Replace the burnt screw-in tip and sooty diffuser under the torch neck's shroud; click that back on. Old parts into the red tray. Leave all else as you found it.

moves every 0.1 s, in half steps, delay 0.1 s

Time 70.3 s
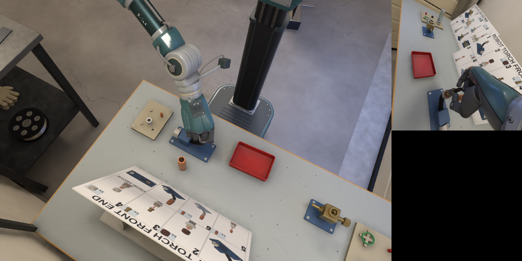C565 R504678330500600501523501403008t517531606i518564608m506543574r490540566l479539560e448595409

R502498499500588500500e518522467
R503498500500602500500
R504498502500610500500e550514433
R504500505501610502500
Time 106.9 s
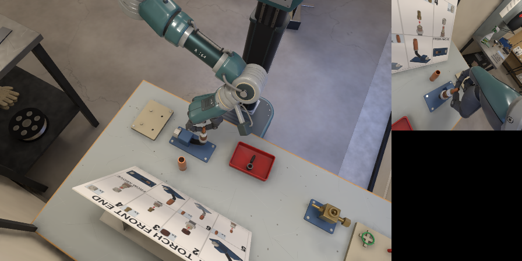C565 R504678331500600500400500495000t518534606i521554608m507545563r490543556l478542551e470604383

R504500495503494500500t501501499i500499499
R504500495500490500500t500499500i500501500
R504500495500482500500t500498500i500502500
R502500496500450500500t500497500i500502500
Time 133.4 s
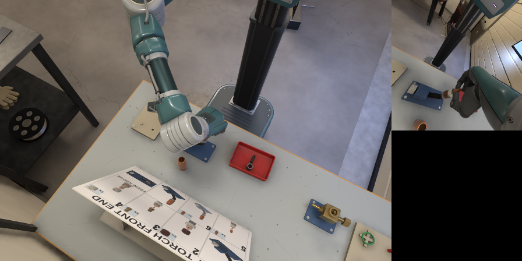C565 R505679330500600500564500577000t518534606i519555607m506544572r490540564l479539558e470615383

R502498499500554500500t500502499m500500497r500500497l501501497e465502526
R502500499501588502500m500500497
R500500500501606502500m500500497r500500497e428498564
R500498500500610500500t500503499i500496498m500500497r500501497l500500498
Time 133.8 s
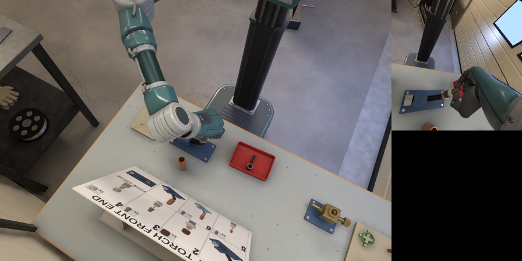C565 R505679329499600501594501534000t517535606i519556608m506544568r490540561l479540555e459615392

R500498500498610501500t501504498i500495497m500500497l500500498e431484578
R500498500498608501500i500494497m500500497r500501498l500500498
R500498500499598498500t501505497m500500497r500501498l500501498e457462557
R500500500499586498500t501506497i501493496m500501498e474440539
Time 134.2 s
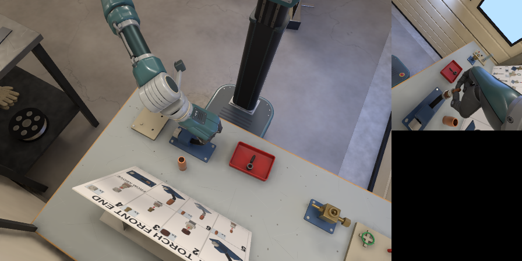C565 R505679329499600501592501460000t517535606i519555608m506544564r490541558l479540552e448610406

R500500500498576501500m500501498r500501498
R501500502498564501500l500501499
R501500502498554501500r499501499
R500500503500550500500r499502499
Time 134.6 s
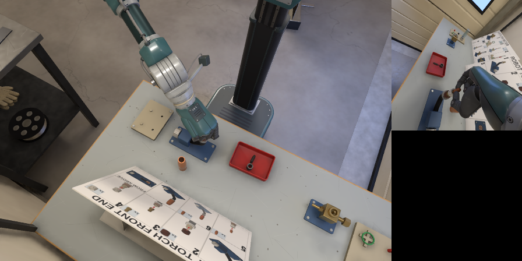C565 R504679329500600500563500423000t518535606i519555608m506545563r490542556l478542551e447595408

R500502503501550502500e513462490
R500502503501552502500
R500500503500558500500
R500500503500560500500
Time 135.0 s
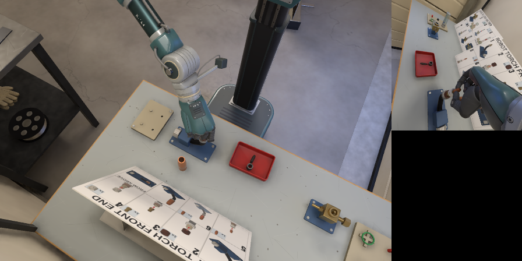C565 R504679329500600501531501405000t518535606i519555608m506545563r490543556l478542551e449591408

R500500503500566500500
R500500503498584501500
R500500503498600501500e527530455
R501500504500608500500
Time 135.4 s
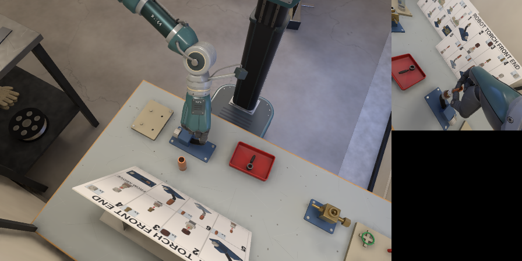C565 R504679330500600500474500403000t518535606i519555608m506545563r490543556l478542551e450599403

R502500503501610502500e558518427
R502500503501610502500
R502500503501610502500e562526436
R504500505501610502500
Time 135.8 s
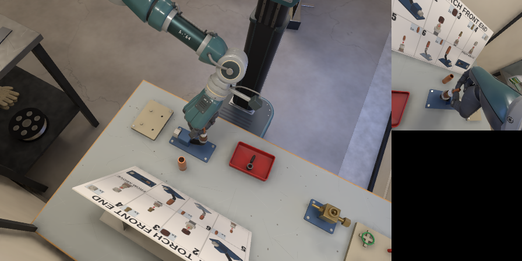C565 R504679330500600500413500450000t518535606i519555608m506545563r490543556l478542551e462604389

R504500505501600502500e555534454
R502500503501562502500
hold
R501500502502504499500
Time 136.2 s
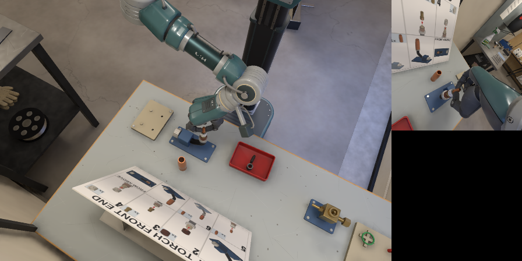C565 R504679331499600500400499495000t518535606i519555608m506545563r490543556l478542551e470608383

hold
hold
R501498502500496500500t501505498i501495498
R501498502500494500500t500501499i500499499
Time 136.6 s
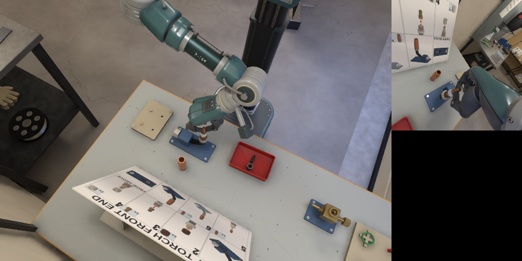C565 R504679331499600501400499494000t518535606i519555608m506545563r490543556l478542551e470608383

R501500502499492498500t500499500i500501500
R501500502499482498500t500498500i500502500
R500500500500448500500t500497500i500502500
R499498498500414500500t500497500i500502500e456466538
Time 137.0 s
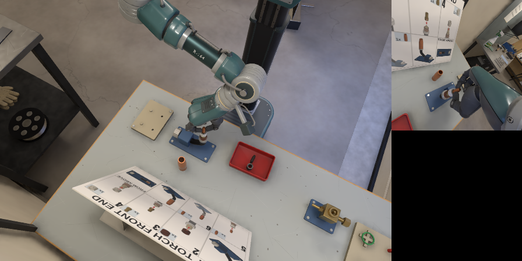C565 R504679330500600500403500476003t518533606i519557608m506545563r490543556l478542551e467607385

R499498498500394500500t500495501i499506500m500499502r500499502l500499501
R502498499499390498500t500497500m500499506r500498504l500498504e435470563
R503498498499388498500t500499500m500500507r501496505l501497504
R506500498499388498500t500502500m500500506r500498506l501499505e444480569
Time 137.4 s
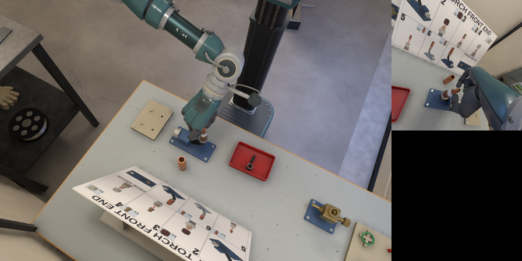C565 R503678330500600501447501415010t518529606i518563608m506544568r490541559l478540554e455600397

R504502499500390500500m500500506r500500504
R504498499499394498500m500500502r500501503l500500503e466474555
R506498498499414498500m500500502r500500502
R506498498499436498500m500500502r500500502l500500502e505458506
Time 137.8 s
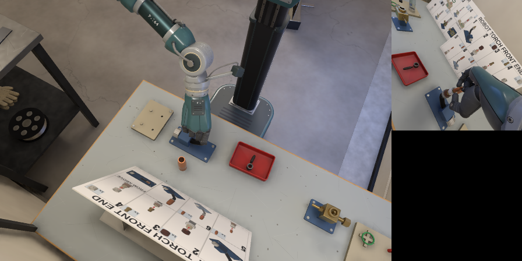C565 R504679330499600501516501401008t518530606i518563608m506544572r490541564l478539558e448595407

R506498498500450497500m500500502r500500502
R504498499500454497500l501500501
R503500500500454500500m500500501
R502498499498454501500e489528506
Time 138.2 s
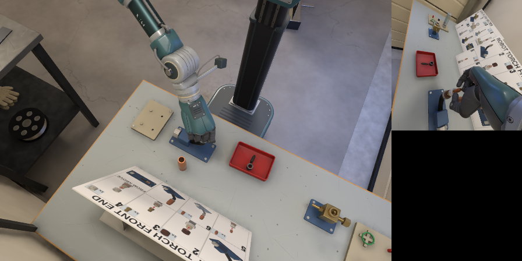C565 R504679329499600501549501413008t518531606i518563608m506544574r490541566l479539559e450588406

R504498499499452498500e473570517
R504500502500452497500e471596519
R504498502500452500500e483594510
R506498501498440501500e496596501
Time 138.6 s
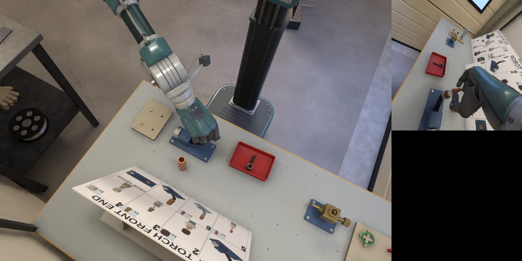C565 R504679329500600501575501434008t518531606i518563608m506543574r490541566l479539559e446603409

R506500501500420500500e514598482
R506500501500402500500
R506498501499394498500
R507500502500390500500e563518424
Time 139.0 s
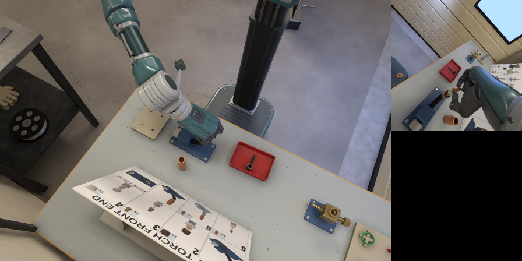C565 R505679329500600500600500492008t518531606i518563608m506543574r490541566l479539559e451619402

R507500502500388500500
R505498504500388500500e581488418
R505500504501388502500
R502498503500404503500e573480441
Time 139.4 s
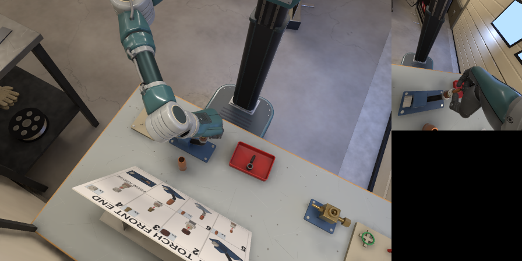C565 R505679330501600500575499566008t518531606i518563608m506543574r490541566l479539559e466618386

R502500503500446503500
R498498501500482503500
R498498501
hold
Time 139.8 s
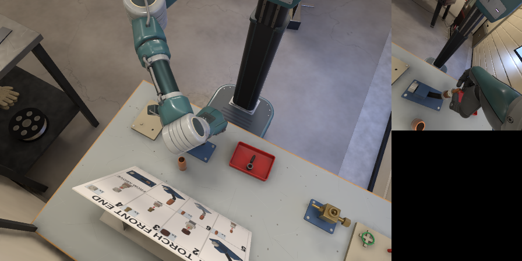C565 R505679330501600500557499582008t518531606i518563608m506543574r490541566l479539559e471617383

Rt500504500i501495500
R504500502500502503500t500505500
R504500502i501495500
R503500500500504500500t500501500i501495500
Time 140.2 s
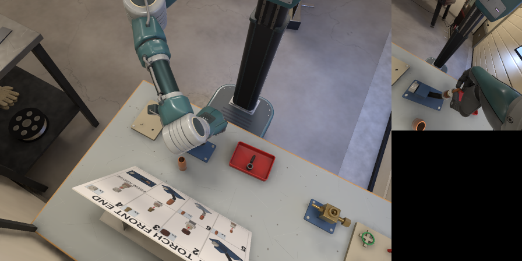C565 R505679330500600500558500581002t518534607i519558608m506543574r490541566l479539559e471616383

R503500500500504500500t500497500i500495500
R504500502500504500500i500497500
R502500503500504500500t500501498i500498498m500500499
R501500502500506500500t501506497i501496496m500500497r500500497l500500498
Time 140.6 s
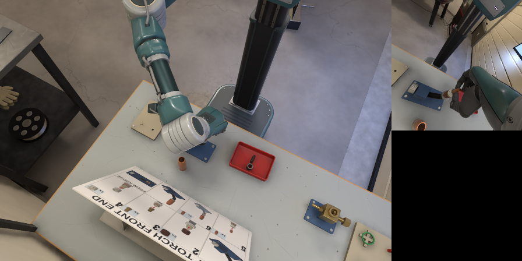C565 R505679330500600500560500580002t518532606i519555608m506543574r490541566l479539559e471617383

R502500499500508500500t501508497i501494496
R503498500500512500500m500500497r500500497l501500497
R503498500498528501500t500507497i501492496m500500497r500500497
R502498499500564503500t500507497m500500497l501501498
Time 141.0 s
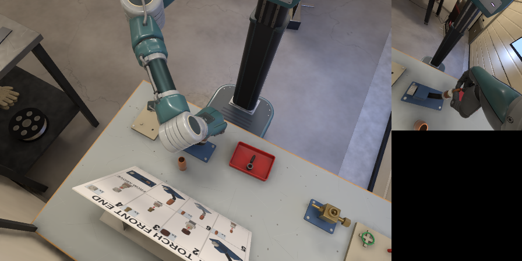C565 R505679330500600500569500572000t518535606i519555608m506544570r490540562l479539556e468617385

R500498497500594500500m500500497r500500497l500500498e434502556
R500498497500608500500t500506497i501493496m500500497r500500497l500500498
R499498498500610500500t501507497i502492496m500500497l500500498
R499498498498610501500m500500497r500501497l500501498e434486576
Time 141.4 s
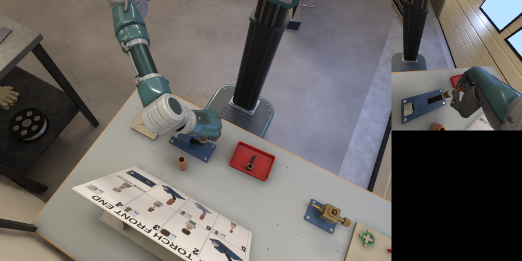C565 R505679329499600501600501509000t518535606i519556608m507544567r490540559l479540554e454618398

R499498498498606501500m500500497l500501498
R500500500500594500500t500507497l500501498e460462554
R500500500499584498500e473444535
R500500500498576501500m500501499r499501499l500501499
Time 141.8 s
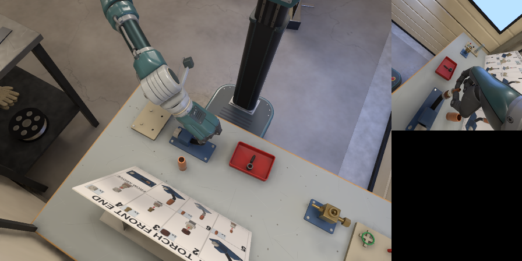C565 R504679329500600501583501444000t518535606i520555608m507544564r490541557l478541552e446609409

R500500503500568503500
R500502503501562502500e499460506
R500502503500560500500e498484507
R500500503500562500500
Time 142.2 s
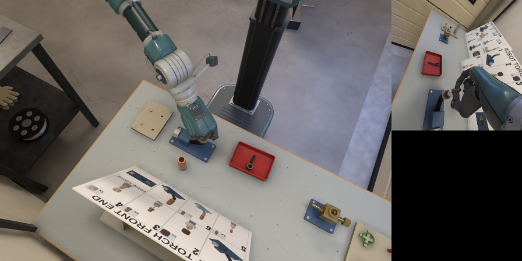C565 R504679329500600500549501413000t517535606i520555608m507545563r490542556l478542551e445600411

R500500503500566500500
R500500503500568500500
R500500503498580501500
R500500503501596502500
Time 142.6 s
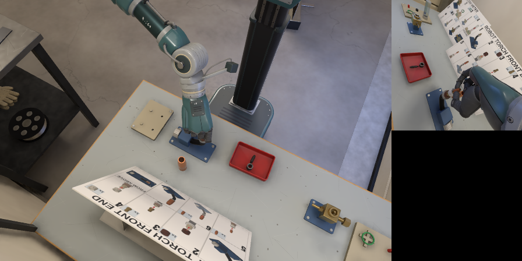C565 R504679330500600500502500400000t517535606i520556608m507545563r490542556l478542551e446604409

R500500503501606502500e538526440
R500500503500610500500
R501500504498610501500e559522429
R501500504501610502500
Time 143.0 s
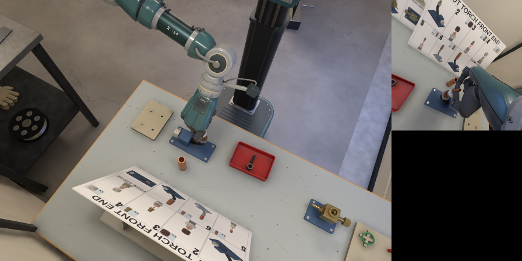C565 R504679330501600499432500427000t517535606i520555608m507545563r490542556l478542551e455610396

R501500504503610500500e568520434
R504500505503610500500t502508496r500501499e570508440
R504500505501582502500e554490455
R502500503501540502500
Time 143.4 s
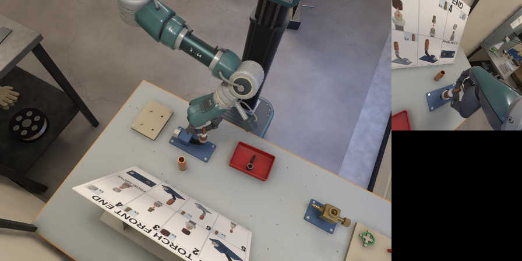C565 R504679330500600500400500491000t518534606i520555608m507545563r490543556l478542551e468611384

hold
hold
Rt501507497
R501500502500496500500t501504498i500497498
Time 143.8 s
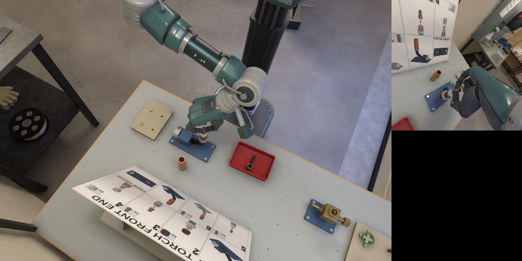C565 R504679331500600500400500496000t518534606i520555608m507545563r490543556l478542551e469611383

R503500500500494500500t500499500i500500501
R502498499500492500500i500501500
R502500499500482500500t500498500i500502500
R502500499499448498500t500498500i500503500
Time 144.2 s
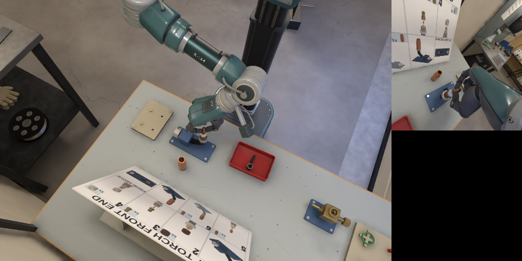C565 R504679330499600500401499488002t518533606i520556608m507545563r490543556l478542551e468611384

R500500500499414498500t500496500i500504500e448472541
R500498500500396500500t500496500i499506500m500499505r500499502l500499501
R503498500500390500500t500498500m500500506r500498506l501498505e440464560
R504500499500388500500t500501500i498503500m500500506r500499505l500498504
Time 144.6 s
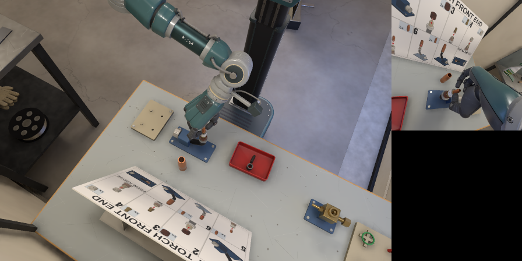C565 R504679330499600501430500428009t518529606i519562608m507544567r490541558l478541552e457604394

R504498499499390498500m500500506r500499503l501498504
R504500499499390498500m500499505r500498503l500499504e450482570
R504498499499392498500r500498503l501500504
R506498498499410498500r500499503e485460531
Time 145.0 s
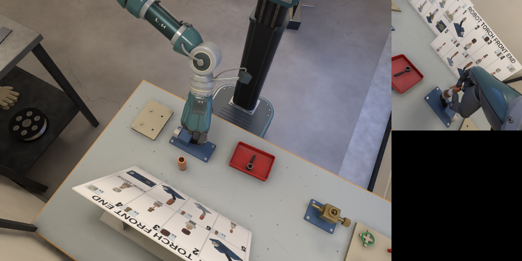C565 R504679330499600501501501400008t518530606i518563608m507543573r490539563l478539558e448600407

R506498498499432498500m500500501
R506498498500442497500r500501502
R504500502502446499500
R502496499499448498500e498504501
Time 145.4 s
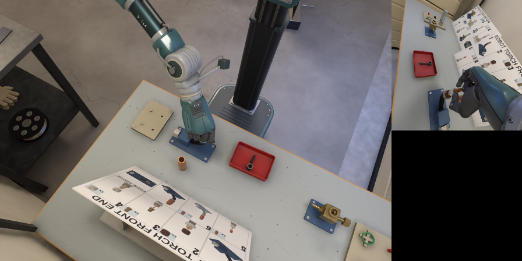C565 R504679329499600501545501411008t518530606i518563608m507543574r490540565l479539559e448592408

R504498499499450498500e484548512
R503498500499450498500e479580515
R504500502500448500500e486588511
R504498502500436500500
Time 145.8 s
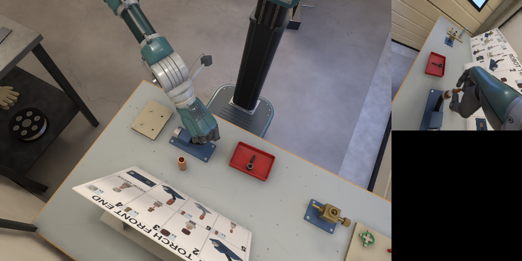C565 R504679329500600500573500432008t518530606i518563608m507543574r490540566l479539559e445604410

R506498501500420500500e514596482
R506498501499406498500
R505504504500396500500
R504500502498392501500
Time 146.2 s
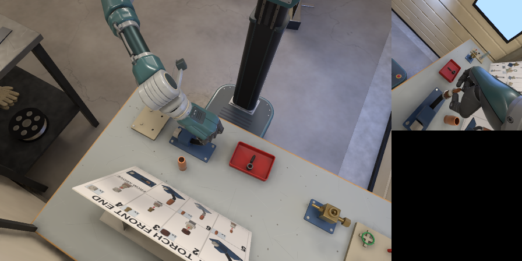C565 R505679329500600500599500489008t518530606i518563608m507543574r490540566l479539559e451619403

R504498502500390500500e571504420
R504498502500406500500
R504498502501446502500
R502500503500482503500
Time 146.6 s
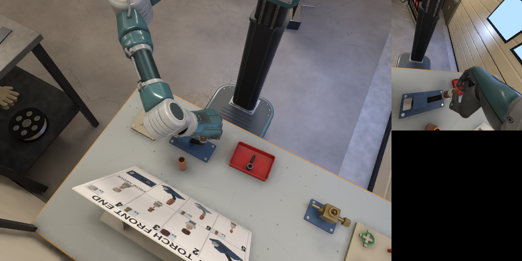C565 R505679330501600501587499549008t518530606i518563608m507543574r490540566l479539559e462620390

hold
hold
hold
hold
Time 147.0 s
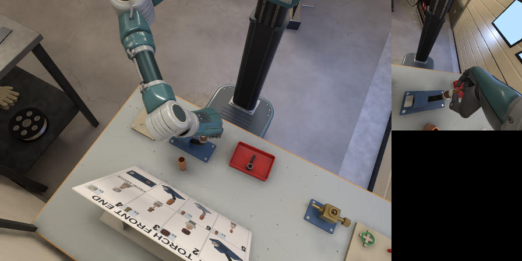C565 R505679330500600500587500550008t518530606i518563608m507543574r490540566l479539559e462620390

R504500499
hold
hold
Rt500502500i500498500
R503500500500502500500t499505500i500494500
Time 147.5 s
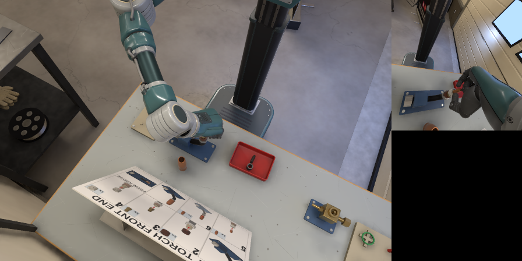C565 R505679330500600500587500550007t518531606i518563608m507543574r490540566l479539559e462620390

R503500500500504500500
Rt500504500i501494500
R504498502500504500500t500497500i501494500
Rt500498499i500499499
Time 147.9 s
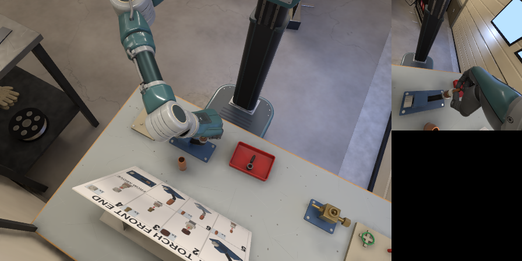C565 R505679330500600500588500547001t517534607i519556609m507543574r490540566l479539559e462620391

R503500500500504500500t500502498i500497497m500500499r500500499
R503500500501506502500t501506497i501495495m500500497r500500497l500500497
R503498500501512502500t501507497i501493496
R503498500498520501500m500500497r500500497l501500497
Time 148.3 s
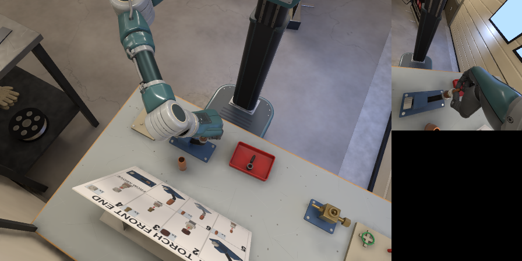C565 R505679330500600501590500543000t518535605i519555607m507543572r490540563l479539557e461620391

R503498500498552501500t501507497i502492496m500500497r500500497l501501498e463494537
R502498499500586500500m500500497l501501498
R500498500500604500500t500506498i501493497m500500497r500500497l500500498
R500498500500606500500t500507497i500492496m500500497l500500498e445484570
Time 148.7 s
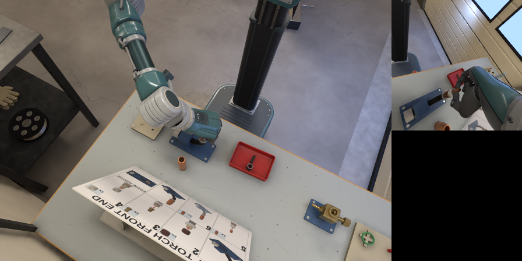C565 R505679329499600501600501492000t517535606i520555608m507543568r490540560l479540555e452619402

R503500500500598500500t501507497m500500497r500501497l500500498e457466557
R503500500498586501500m500500497l500501498e470448540
R503500500498578501500m500500497l500501498
R503500500500570500500e493446510
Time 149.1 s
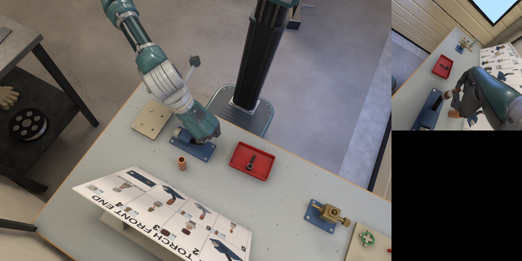C565 R505679329499600500575501434000t517535606i519555608m507544564r490541557l478541552e445610411

R501502502500564500500m500501498r500501499l500501499e500442503
R501502502500562503500
R502502503501564502500
R502500503500570500500m500501500r499501499
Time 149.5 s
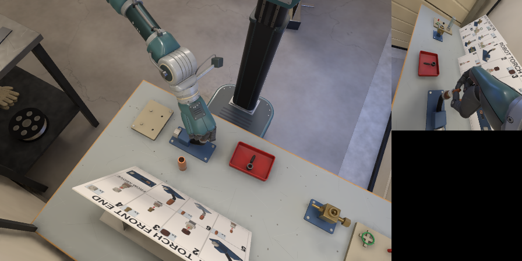C565 R504679329500600501538501408000t517535606i519555608m507544563r490542557l478542551e445602411

R501500502500572500500
R501500502500584503500
R501500502500598503500
R501500502501606502500e544526438
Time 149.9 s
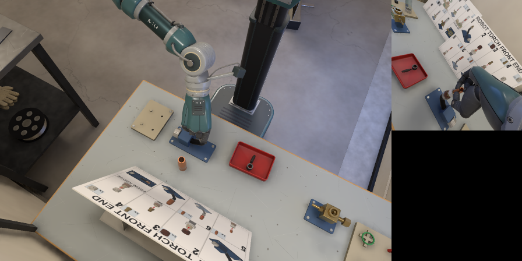C565 R504679329500600500480500402000t516535606i519555608m507545563r490542556l478542551e448608406

R502500503501610502500
R502500503501610502500e564520425
R504500502501610502500
R504500502502608503500e571516435
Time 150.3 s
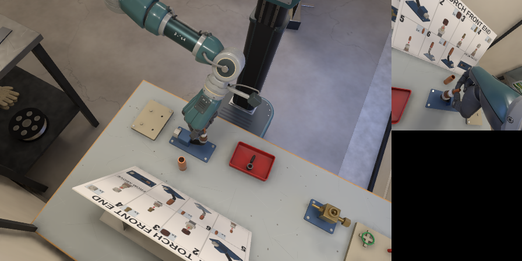C565 R504679330501600499417500444000t514535606i519554608m507545563r490542556l478542551e459612392

R506500501504608502500e572504439
R506500501504578502500t505507496r500501500e552496459
R504500499501538502500
R504500499
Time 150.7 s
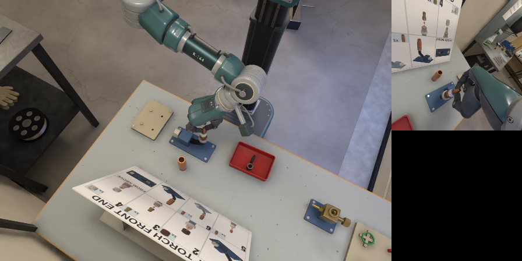C565 R504679330500600499400500494000t513535606i519554608m507545563r490543556l478542551e469612384

hold
R503500500500500500500t506508496
hold
hold
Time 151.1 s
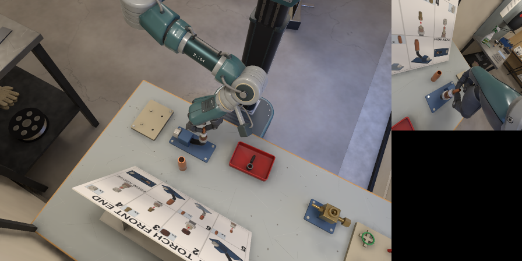C565 R504679331500600498400500495000t514535606i519554608m507545563r490543556l478542551e469613384

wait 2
R503500498503498500500t504504498i501497498
R503498498506494501500t499500500i500499500
R503498498504490499500t500499500i500501500
R503500498503484500500t500498500i500502500
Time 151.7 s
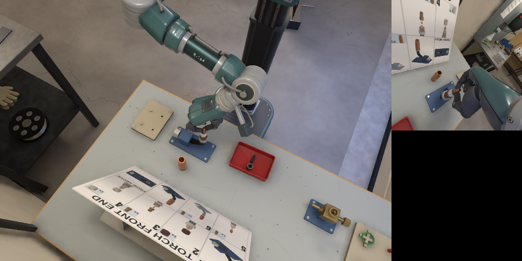C565 R504679330500600500400500492000t513535606i519555608m507545563r490543556l478542551e468612384

R503500498501454502500t501497500i500502500
R502500499500424500500t501496500i500503499e458470531
R500498500500406500500t502494500i499507500m500499504r500498503l501498502
R501498502502404499500t503497500m500498507r500497504l500499503
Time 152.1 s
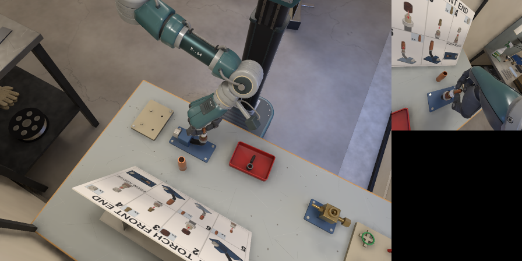C565 R504679329500600500411500455006t513531606i519558608m507545563r490543556l478542551e461608390

R504498499500404500500t503501500m500498507r500498506l501498506e443476557
R506500498500408500500m499500506r500500504
R504498499500440500500m499500505r500500503l500500503
Rt501501500r500500502l500500502
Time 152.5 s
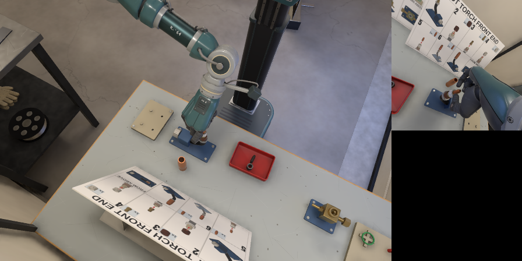C565 R504679329499600500457500410008t516530606i518563608m506543571r490541562l479539557e452604400

Rm500500502r500500502l500500502
Rr500500502
Rr500500502
hold
